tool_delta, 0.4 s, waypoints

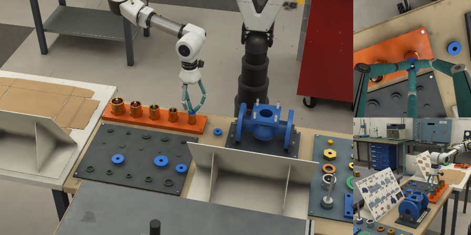R 35 1364 1658, 4 100 -4, 45 -6 -89, 7, tips 0 -9 198, 9 5 199, -8 5 198. Base. Camera 1445, -1 65 76, 100 2 0

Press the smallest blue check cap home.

R500501500500501500562t500464503i522514501m473515503 B500500500
